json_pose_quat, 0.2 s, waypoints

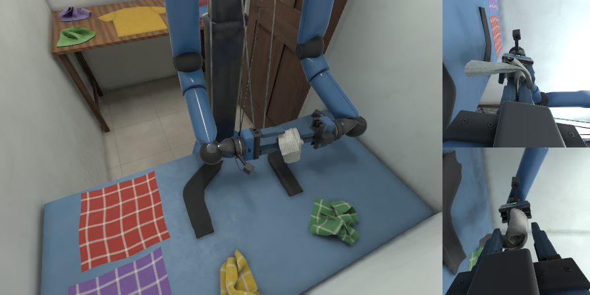R 382 -23 907, 16 99 3, -23 1 97, 55. L 398 24 907, -16 -99 -2, -23 1 97, 9. Base. Camera 718 -380 1444, -55 25 -79, 39 92 2
{"right": {"position": [0.382, -0.023, 0.907], "rotation": [0.136, -0.025, 0.698, 0.703], "gripper": 0.055}, "left": {"position": [0.398, 0.024, 0.907], "rotation": [0.699, 0.702, -0.137, 0.025], "gripper": 0.009}, "base": [0.000, 0.000, 0.000]}

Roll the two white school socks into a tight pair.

{"right": {"position": [0.384, -0.008, 0.908], "rotation": [0.137, -0.025, 0.698, 0.703], "gripper": 0.046}, "left": {"rotation": [0.699, 0.702, -0.136, 0.024], "gripper": 0.004}, "base": [0.000, 0.000, -0.001]}
